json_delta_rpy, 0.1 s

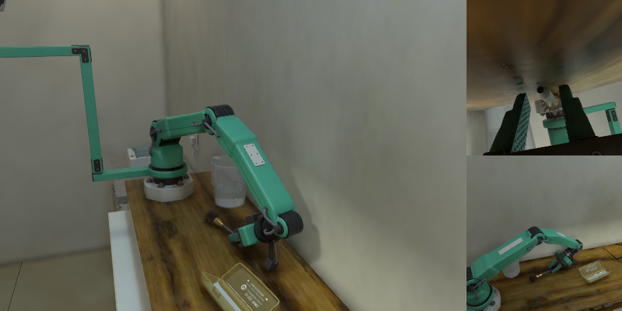R 400 124 16, -82 -25 -52, 30 -96 0, 32. Camera 1326 -202 565, -90 30 -31, 32 95 0

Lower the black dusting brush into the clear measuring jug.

{"arm": {"rotation": {"roll": 0.1, "pitch": 0.0, "yaw": -0.2}, "grip": 0.00}}
